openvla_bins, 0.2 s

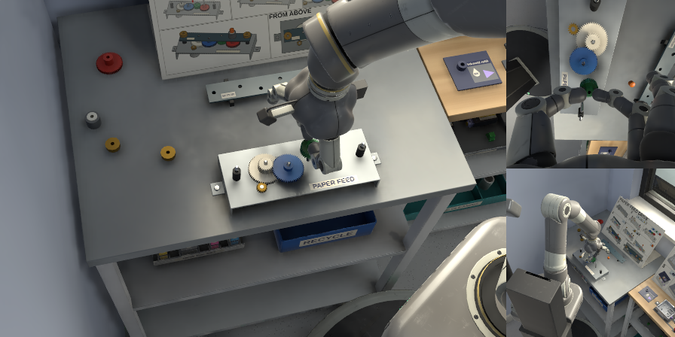R 95 -43 1078, -6 43 90, -32 -86 39, 8, tips 0 -19 158, 30 100 173, 0 13 161, -30 100 174. Base. Camera 1004, 4 -48 -87

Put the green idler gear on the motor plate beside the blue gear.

128 130 131 129 128 128 0 128 128 128 128 128 128 128 128 128 128 128 128 128 128 128
